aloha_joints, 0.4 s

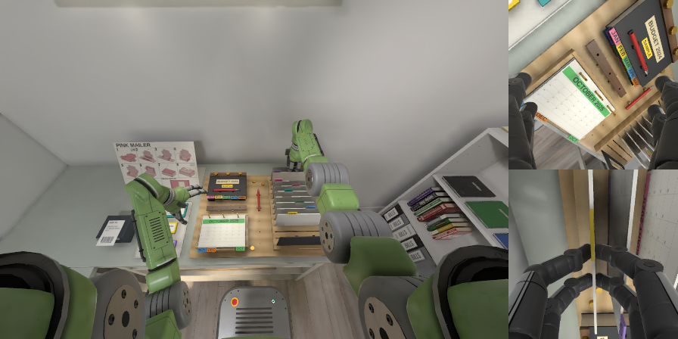R joints 1 55 11 20 148 103 -33, 692 -212 163, 0 0 -100, -100 0 0, 0, tips 18 -6 145, 18 7 145, -18 7 145, -18 -5 145. L joints 21 -30 58 92 147 136 -100, 450 253 220, 30 -21 -93, 75 -54 37, 126, tips 18 74 147, 18 -74 147, -18 -74 147, -18 74 147. Torso joints 820. Base. Camera 111 -1 861, 63 -1 -77, -1 -100 0
[0.358, -0.517, 1.021, 1.603, 2.573, 2.380, -1.745, 1.00, 0.018, 0.074, 0.147, 0.018, -0.074, 0.147, -0.018, -0.074, 0.147, -0.018, 0.074, 0.147, 0.024, 0.968, 0.184, 0.344, 2.581, 1.797, -0.581, 0.00, 0.018, -0.006, 0.145, 0.018, 0.007, 0.145, -0.018, 0.007, 0.145, -0.018, -0.005, 0.145, 0.820, 0.000, 0.000, 0.000]

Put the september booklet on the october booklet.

[0.360, -0.518, 1.020, 1.603, 2.573, 2.380, -1.746, 1.00, 0.018, 0.074, 0.147, 0.018, -0.074, 0.147, -0.018, -0.074, 0.147, -0.018, 0.074, 0.147, 0.003, 0.873, 0.378, 0.369, 2.499, 1.964, -0.641, 0.00, 0.018, 0.025, 0.124, 0.018, -0.035, 0.112, -0.018, -0.035, 0.112, -0.018, 0.035, 0.112, 0.820, 0.000, 0.000, 0.000]
